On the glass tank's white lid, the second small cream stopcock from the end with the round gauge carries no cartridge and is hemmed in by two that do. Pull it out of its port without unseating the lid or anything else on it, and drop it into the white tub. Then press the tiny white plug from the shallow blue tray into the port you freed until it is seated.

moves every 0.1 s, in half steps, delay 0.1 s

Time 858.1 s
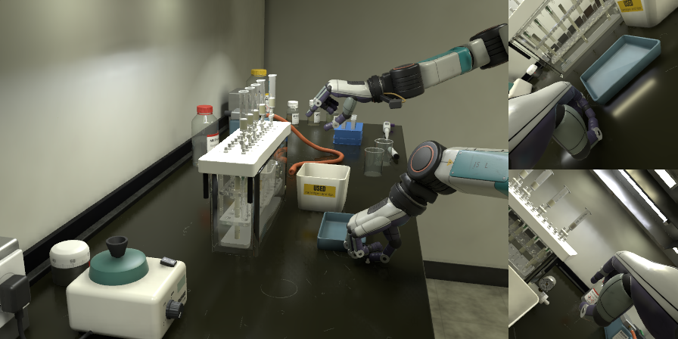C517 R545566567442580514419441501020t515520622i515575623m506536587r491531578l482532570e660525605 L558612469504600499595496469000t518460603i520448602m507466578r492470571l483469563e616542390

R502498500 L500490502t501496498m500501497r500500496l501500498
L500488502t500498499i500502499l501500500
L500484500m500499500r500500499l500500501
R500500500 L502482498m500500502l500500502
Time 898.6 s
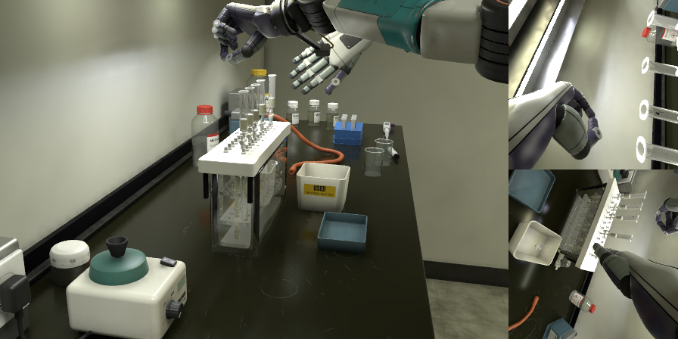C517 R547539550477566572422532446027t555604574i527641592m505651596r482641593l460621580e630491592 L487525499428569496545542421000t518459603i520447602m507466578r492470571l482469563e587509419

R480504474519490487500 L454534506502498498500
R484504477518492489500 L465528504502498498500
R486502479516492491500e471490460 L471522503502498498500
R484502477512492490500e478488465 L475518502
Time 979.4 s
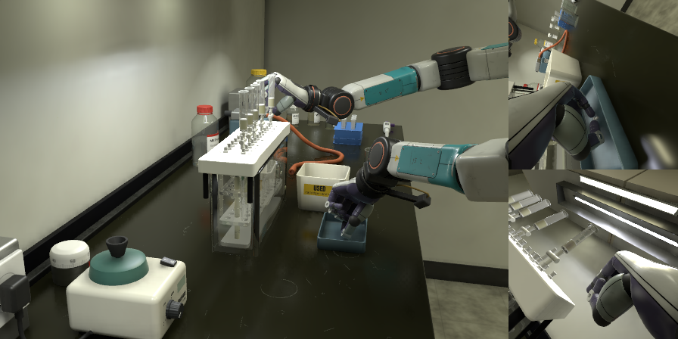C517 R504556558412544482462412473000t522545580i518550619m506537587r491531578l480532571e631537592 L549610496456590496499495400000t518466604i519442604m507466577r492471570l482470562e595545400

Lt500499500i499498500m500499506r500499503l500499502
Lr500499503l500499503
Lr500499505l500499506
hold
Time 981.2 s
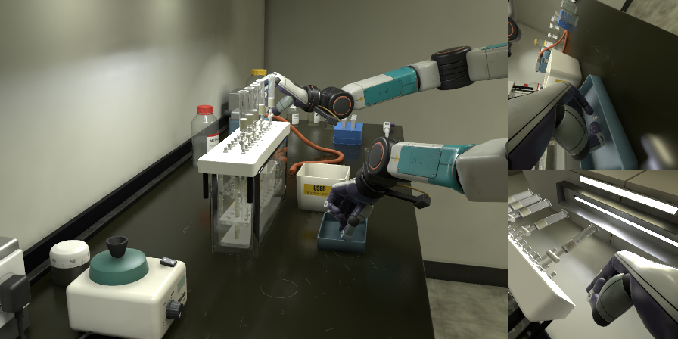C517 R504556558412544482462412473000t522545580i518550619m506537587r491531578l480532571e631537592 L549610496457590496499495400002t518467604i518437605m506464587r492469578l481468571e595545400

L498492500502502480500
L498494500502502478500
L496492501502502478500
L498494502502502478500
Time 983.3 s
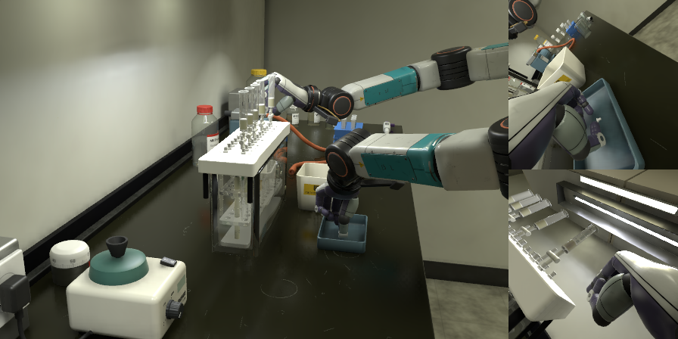C517 R504556558412544482462412473000t522545580i518550619m506537587r491531578l480532571e631537592 L549609497492600501495500400002t518467604i518437605m506464587r492469578l481468571e591543406

L502504500
hold
hold
hold
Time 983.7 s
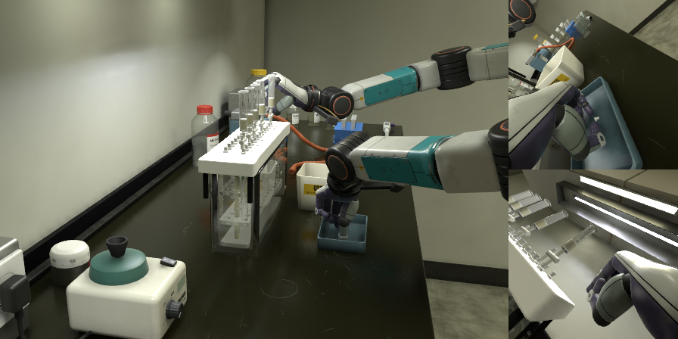C517 R504556558412544482462412473000t522545580i518550619m506537587r491531578l480532571e631537592 L549610497492600501495500400002t518467604i518437605m506464587r492469578l481468571e591543406

L502502498
hold
hold
Lt500498500i500502500
Lt500495500i501505499
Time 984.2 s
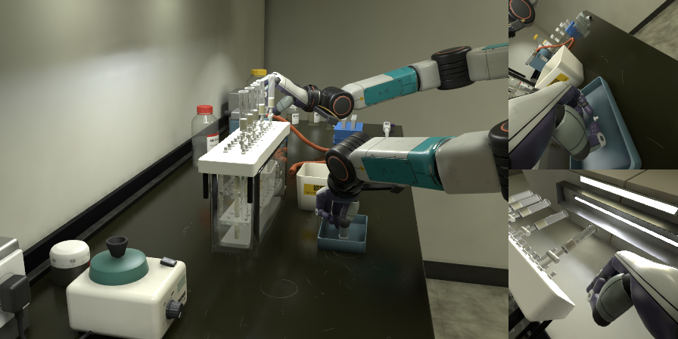C517 R504556558412544482462412473000t522545580i518550619m506537587r491531578l480532571e631537592 L549611496492600501495500400002t518467604i518437605m506464587r492469578l481468571e591544406

L500500500
Li501505499
Li501504499
Lt500499500i500504499
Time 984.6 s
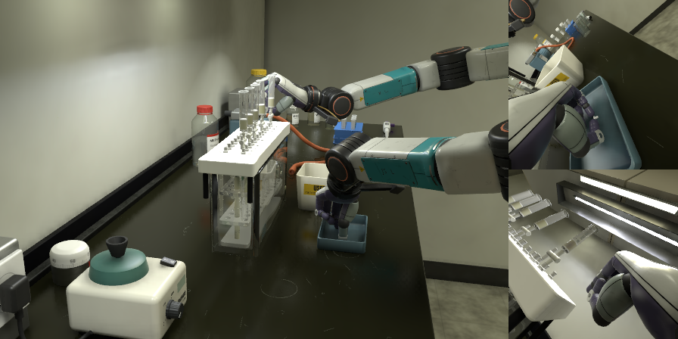C517 R504556558412544482462412473000t522545580i518550619m506537587r491531578l480532571e631537592 L549611496492600501495500400000t518462604i519443604m506464587r492469578l481468571e592544406

R500500500 L500500500t500498500i500504499
R500500502 L500500502i499500500
R502498502 Lt500499498i500501499m500501499r500500499l501500499
Lt500498497i500502498m501502496r500501496l502501496
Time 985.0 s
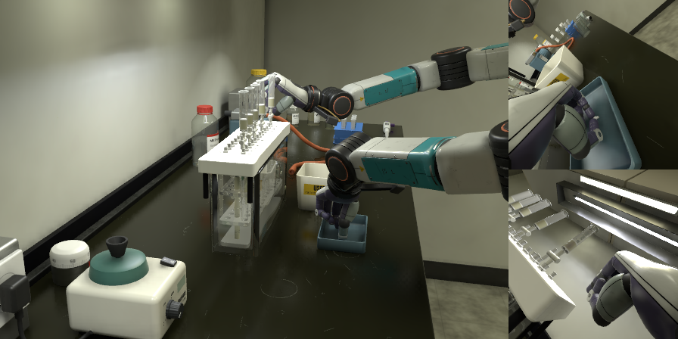C517 R504556558412544482462412473000t522545580i518550619m506537587r491531578l480532571e631537592 L549611496492600501495500400000t518461604i519445603m506464587r492469578l481468571e592544406

Lt500499498
Lt500499500i500503499m500502496r500501496l502501496
Lt500498500m500502496r500501496l501501496
Li500503499m500502496r500501496
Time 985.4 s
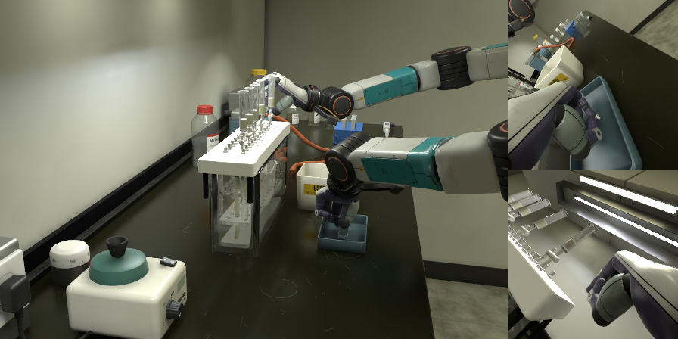C517 R504556558412544482462412473000t522545580i518550619m506537587r491531578l480532571e631537592 L549611496492600501495500400000t517460603i520447602m506466582r492470574l483469566e591544406

Lt501497499i501503499m500501496r500501496l501500497
Lt501497499m500501496r500501496l501500497
Lt501496499m500501496r500501496
Lt500498499i500501499m500500497l500499499
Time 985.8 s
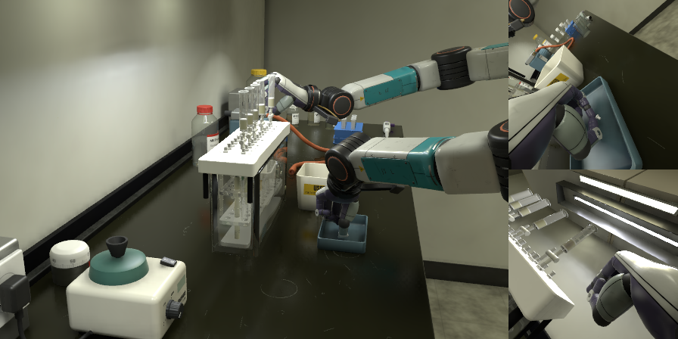C517 R504556558412544482462412473000t522545580i518550619m506537587r491531578l480532571e631537592 L549611497492600501495500400000t518459603i521448602m507468577r492471570l483470561e591544406

Lm500499499r499499498l500499501
Lt500498499m500499501r499499500l500499502
Li500502499m500499502
L502496498m500499502l501500502
Lr500500501l501500502
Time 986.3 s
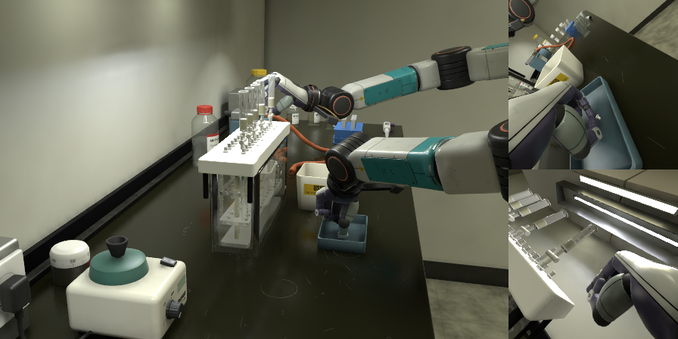C517 R504556558412544482462412473000t522545580i518550619m506537587r491531578l480532571e631537592 L549611496492600501495500400000t518459603i520448602m507467576r492470569l482469562e591544406

L500494500m500500501
L500490500
L502488500t500499500i500501499r500500499
R502498500 L502488500
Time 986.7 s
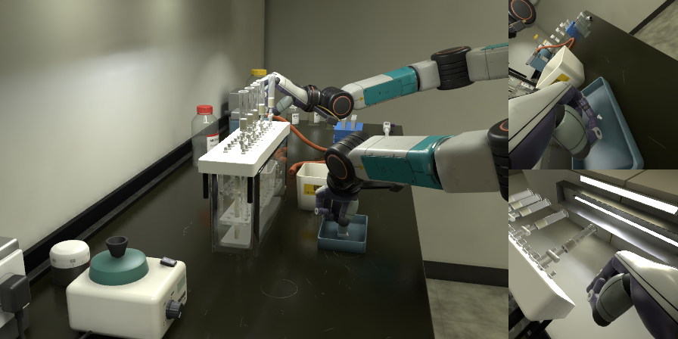C517 R504556558412544482462412473000t522545580i518550619m506537587r491531578l480532571e631537592 L549610497492600501495500400000t517459603i520448602m507466578r492470571l483469563e591543406

Lt500499499
R498500498 L498498498t500498499
Li500502499
R500498498
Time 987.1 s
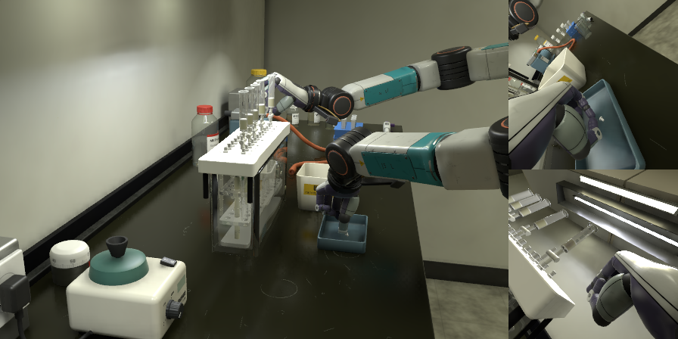C517 R504556558412544482462412473000t522545580i518550619m506537587r491531578l480532571e631537592 L549608497492600501495500400000t517460603i520448602m507467578r492470571l483469563e591543406

hold
hold
R504498503 L502500502
hold
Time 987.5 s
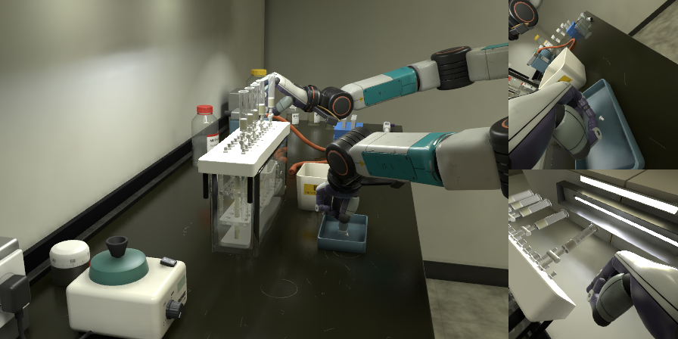C517 R504556558412544482462412473000t522545580i518550619m506537587r491531578l480532571e631537592 L549608496492600501495500400000t517459603i520448602m507467578r492470571l483469563e591543405

L500498502
hold
hold
hold
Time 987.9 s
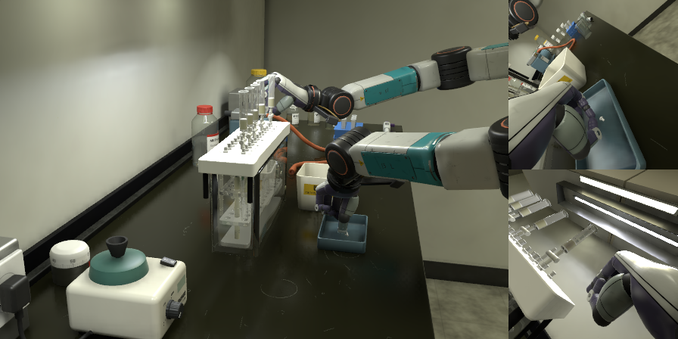C517 R504556558412544482462412473000t522545580i518550619m506537587r491531578l480532571e631537592 L549608497492600501495500400000t517459603i520448602m507467578r492470571l483469563e591543406

L502498500500508502500i500501499m500500501r499500500l501500502
L504498499502516502500t500502501i499496501m500499503r500499503l500500502
L504498499504524501500t500506500i498491502m500497505r500500505l500500502
L504498499502528500500t500508502i498490502m500497505r500500505l500500502e495502513
